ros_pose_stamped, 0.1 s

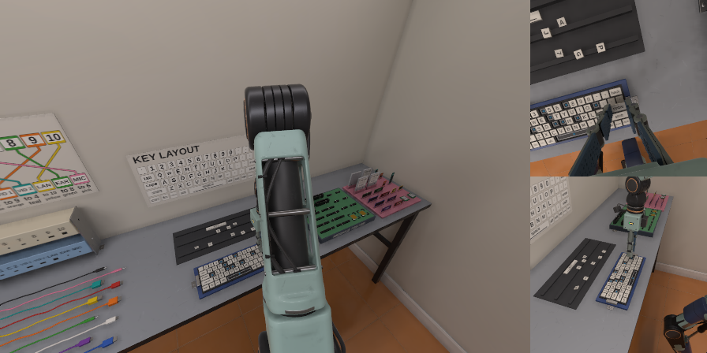R 407 -207 54, 0 0 -100, -17 -99 0, 30. Camera -8 85 716, 68 -47 -56, -57 -82 0
pose: {position: {x: 0.4068, y: -0.2070, z: 0.0538}, orientation: {x: 0.996, y: -0.085, z: 0.001, w: 0.001}}
gripper: {position: 0.0295}

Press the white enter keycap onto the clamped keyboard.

pose: {position: {x: 0.3991, y: -0.2041, z: 0.0508}, orientation: {x: 0.996, y: -0.084, z: -0.003, w: 0.000}}
gripper: {position: 0.0238}
